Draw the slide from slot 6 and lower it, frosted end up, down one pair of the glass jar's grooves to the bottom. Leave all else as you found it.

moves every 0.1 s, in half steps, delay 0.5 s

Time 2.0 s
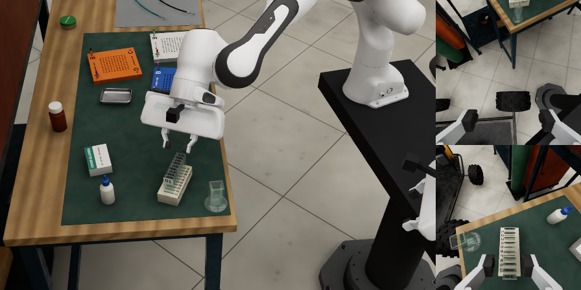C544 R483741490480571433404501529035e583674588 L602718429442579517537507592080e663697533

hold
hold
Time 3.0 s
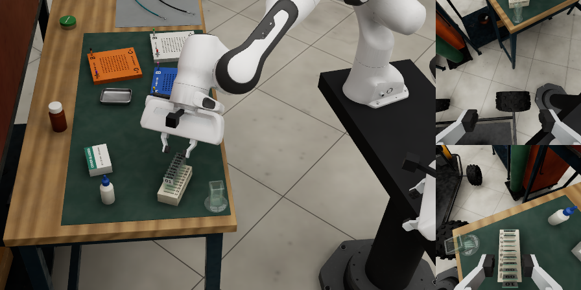C544 R482745490479571433404500530035e582677587 L602718429442579517537507592080e663697533

R500510500
R500504500
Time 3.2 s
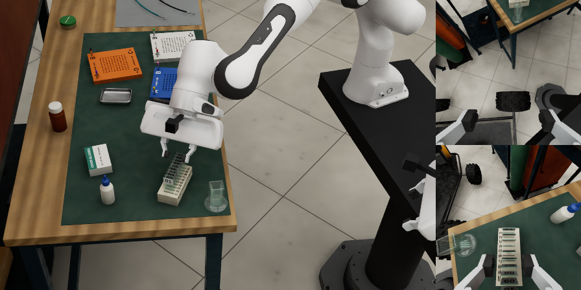C544 R482748490479571433404500530035e581677587 L602718429442579517537507592080e663697533

hold
R500500500500500500492
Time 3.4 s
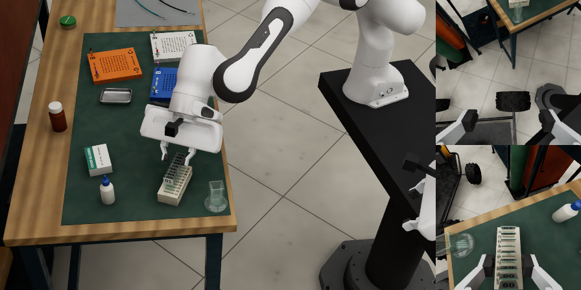C544 R482751490479571433405500530035e581679587 L602718429442579517537507592080e663697533

hold
hold
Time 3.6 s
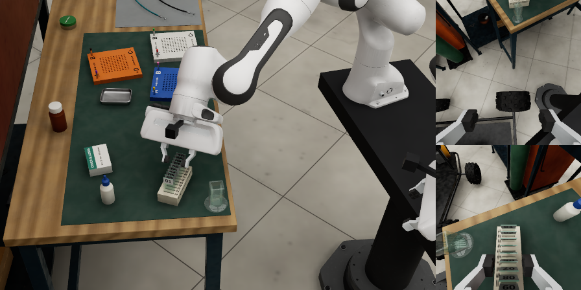C544 R482753490479571433405500530035e580680587 L602718429442579517537507592080e663697533

hold
R500500500500500500492
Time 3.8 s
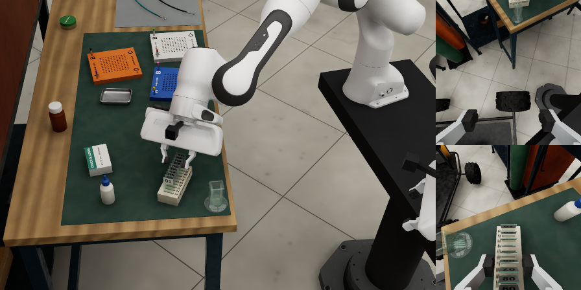C544 R482753490479571433405500530035e580680587 L602718429442579517537507592080e663697533

hold
R500500500500500500492
hold
